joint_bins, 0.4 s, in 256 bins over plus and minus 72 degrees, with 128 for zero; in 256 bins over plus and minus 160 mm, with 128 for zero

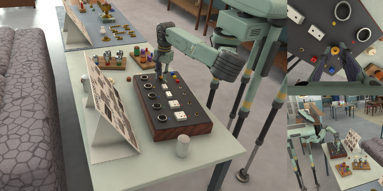R joints -58 106 73 139 67 89 -117, 511 -80 101, 0 -1 -100, 56 -83 0, 22. Torso joints 616. Base. Camera 966 831 727, -29 -75 -60, -94 34 3

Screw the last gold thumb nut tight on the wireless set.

133 115 124 128 133 141 208 25 128 128 128 128
